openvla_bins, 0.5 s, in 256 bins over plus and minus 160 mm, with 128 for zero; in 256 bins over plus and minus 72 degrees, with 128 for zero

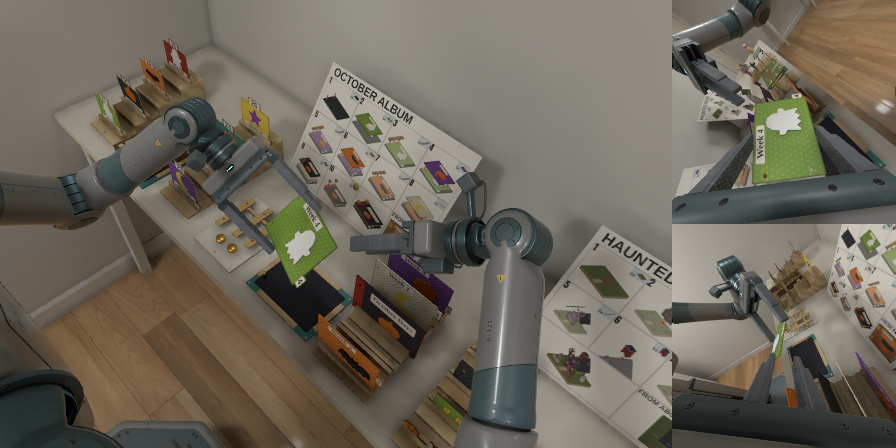R 49 36 823, -73 6 68, 68 16 72, 30. L -82 5 914, 67 72 17, -74 63 25, 109. Base. Camera 922, 5 -63 -78

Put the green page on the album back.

191 146 144 146 139 99 61 123 153 161 112 96 130 209 128 128 128
